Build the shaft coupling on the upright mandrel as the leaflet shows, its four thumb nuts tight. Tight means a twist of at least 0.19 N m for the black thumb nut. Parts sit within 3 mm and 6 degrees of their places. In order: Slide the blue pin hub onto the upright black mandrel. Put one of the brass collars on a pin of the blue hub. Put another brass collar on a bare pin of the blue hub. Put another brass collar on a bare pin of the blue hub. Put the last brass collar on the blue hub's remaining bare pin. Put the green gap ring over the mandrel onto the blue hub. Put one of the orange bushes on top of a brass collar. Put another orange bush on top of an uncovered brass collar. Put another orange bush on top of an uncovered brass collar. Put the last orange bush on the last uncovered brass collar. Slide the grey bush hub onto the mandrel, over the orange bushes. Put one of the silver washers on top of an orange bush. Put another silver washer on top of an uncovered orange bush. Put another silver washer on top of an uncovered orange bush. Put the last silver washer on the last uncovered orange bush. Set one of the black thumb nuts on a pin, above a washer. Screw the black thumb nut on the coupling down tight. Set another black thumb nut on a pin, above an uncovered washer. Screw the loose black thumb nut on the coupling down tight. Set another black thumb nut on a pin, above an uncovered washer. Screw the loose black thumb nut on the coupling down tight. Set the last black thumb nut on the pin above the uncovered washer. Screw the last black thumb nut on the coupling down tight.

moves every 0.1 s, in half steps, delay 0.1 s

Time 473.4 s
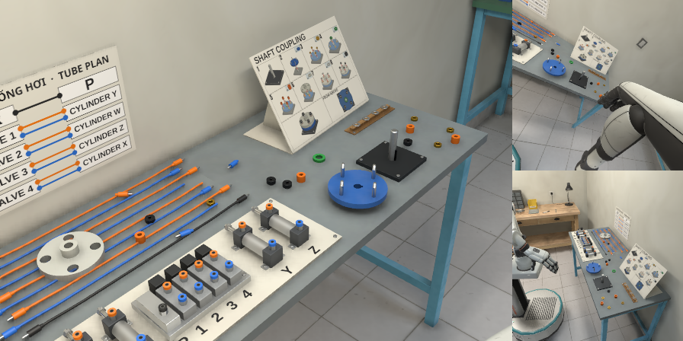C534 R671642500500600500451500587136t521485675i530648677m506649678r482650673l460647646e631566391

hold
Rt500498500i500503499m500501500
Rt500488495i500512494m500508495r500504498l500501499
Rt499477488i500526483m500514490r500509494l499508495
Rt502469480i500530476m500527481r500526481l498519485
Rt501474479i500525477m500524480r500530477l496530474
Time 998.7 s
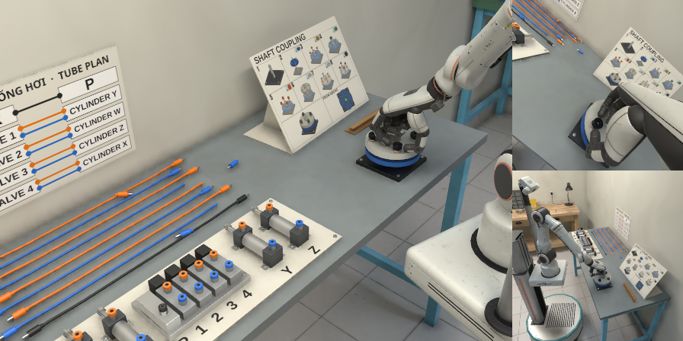C534 R588699563500600501421500562019t524538654i524595656m508562604r486558590l469556583e626566470

R501500498500498500500r500500503l501499501
R500498500500486500500
R499498502500474500500r500499502
R500498500499470502500
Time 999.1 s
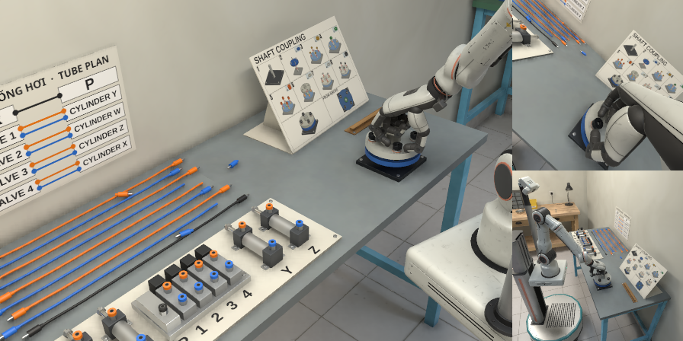C534 R588698563500600501415500553018t524538654i524595656m509561605r486557593l470555584e626566472

R500500500499468502500
R500500500498468499500
R498500499498468499500
R498500499500468500500
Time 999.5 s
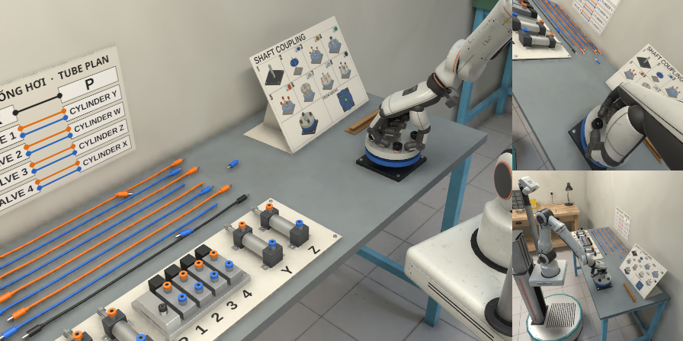C534 R588699563500600501405500530018t524538654i524595656m509561605r486557594l470555584e626567479

R500500500500468500500
R501500498497468501500
R500500500497472501500
R500500500498484499500
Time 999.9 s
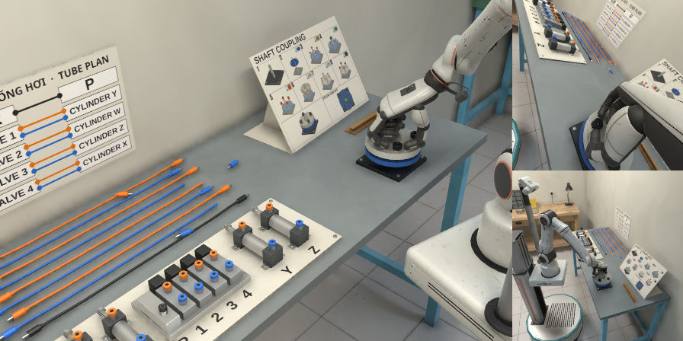C534 R588699563500600501400500507018t524538654i524595656m509561605r486557594l470555584e625569486

hold
hold
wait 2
R501498498
R500498496502498501500
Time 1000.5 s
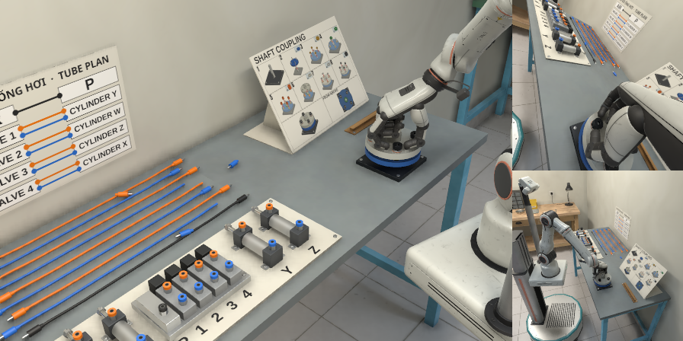C534 R588699563500600500400500505018t524538654i524595656m509561605r486557594l470555584e625569487

hold
R501500498
hold
hold
hold
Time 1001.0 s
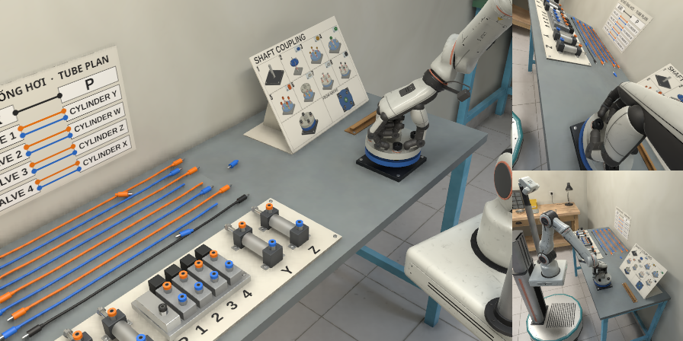C534 R588699563500600501400500504018t524538654i524595656m509561605r486557594l470555584e625569487

Rt500505500i500495500
hold
hold
Rt500497500i501495500
Rt500497500i501495500
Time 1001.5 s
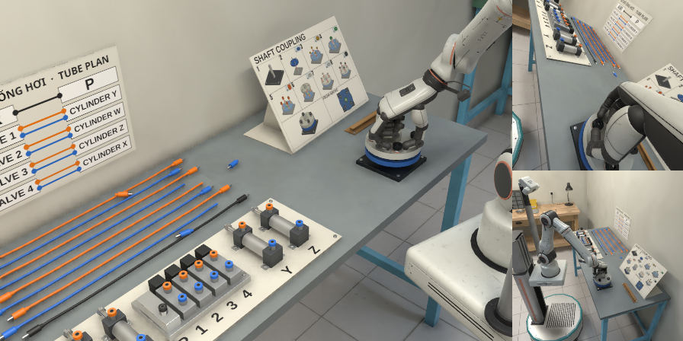C534 R588699563500600501400500504013t524542655i524591657m509561605r486557594l470555584e625569487

Ri501495500
Ri500495500
Ri500495500
Rt500504500i500499499
Rt501507498i501496497m500500497r500501497l501501498
Rt501510497i501493496m500499495r500500496l501501496
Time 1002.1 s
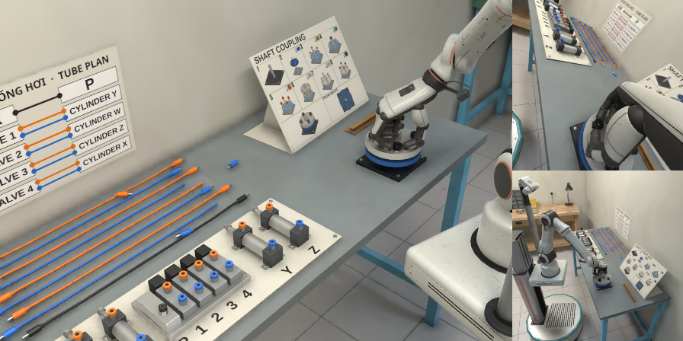C534 R587699563500600500400500504012t524540655i525585657m509561605r486557594l470555584e625569487

Rt501509497i501492496r500500496
Rt501509497i502491496m500500495r500500496l501501496
Rt501509497m500500495r500500496l501501496
Ri502490496r500501496
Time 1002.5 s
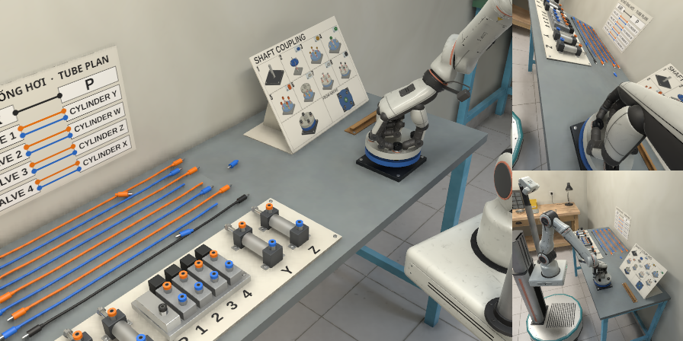C534 R588699563500600501400500504008t524543654i525585656m509561600r486557589l470556580e625569487

Rt501510497m500500496r500501496l500501497
Rm500500496r500501496l500501497
R503498499500498500500m500500496r500501496l500501497
R504498500500490500500m500501496r500501497l500501497
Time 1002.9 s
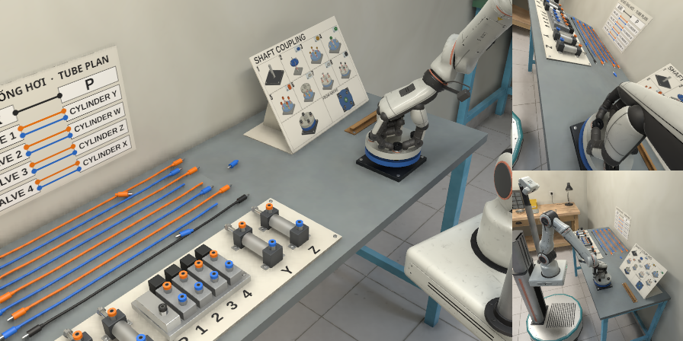C534 R588699563500600500400500504008t524544654i526584656m509561594r486558584l470558576e625569487

R506500500500490500500t501510496r500501497
R509500499
R509500499500498500500m500502498r499502499l500501499
hold
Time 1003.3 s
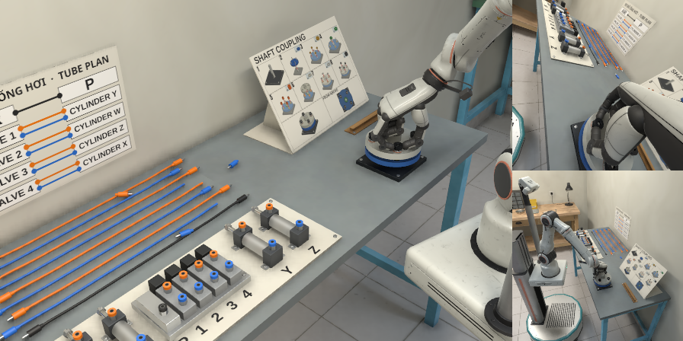C534 R589699563500600501400500499008t524544654i526585657m509562590r486559580l469559573e625569488

hold
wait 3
R500498500500502500500
R498498499500504500500
hold
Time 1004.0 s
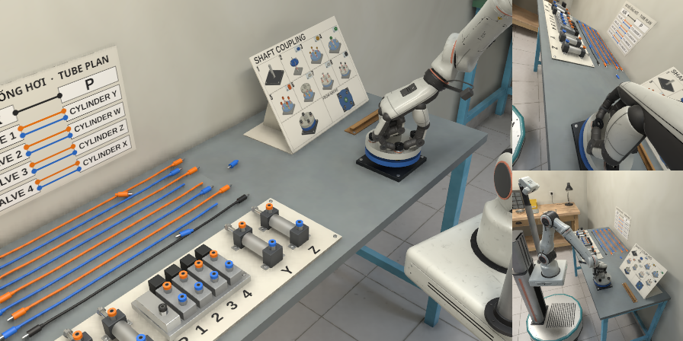C534 R589699563500600501400500499009t524544654i526585657m509564589r486560580l469560572e625569488

R498498499
hold
hold
hold
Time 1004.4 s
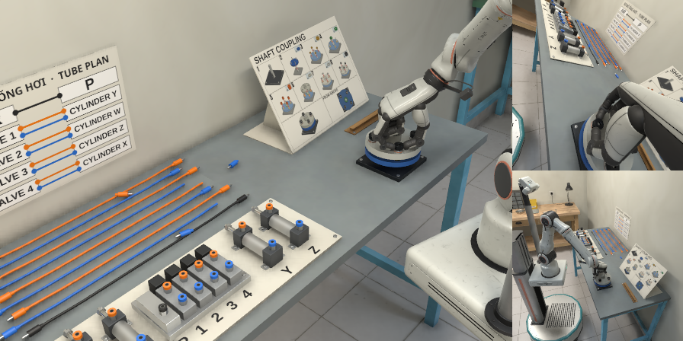C534 R588699563500600500400500500009t524544654i526584657m509564589r486560580l469560572e625569488

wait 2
Rt501505498i501495498
Rt500501500i500499500
Rt500499500i500501500
Rt500499500i500502500
R500500500t500498499i500502499
Rt500498500i500503500
Rt500494500i499508500m500499506r500499502l501497503
Rt500495500m500499508r500497509l500498504
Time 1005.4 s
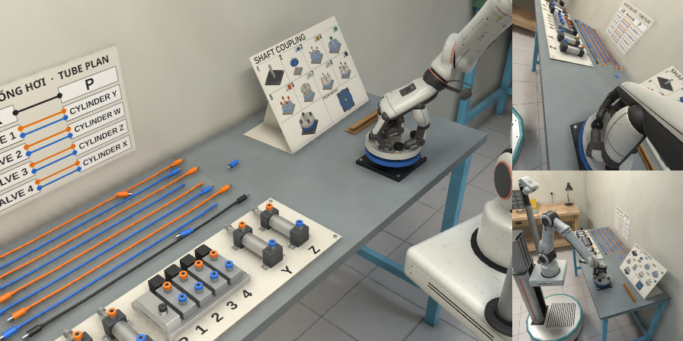C534 R588699563500600500400500500016t524539655i526589657m509563590r486560580l469559573e625569488

Rt500498500i499505500m500499508l501497508
Rt500502500i499501500m500500509r500499505l501499505
Rt500503500m500500508r500500503
Rm500499506r500500503l500500502
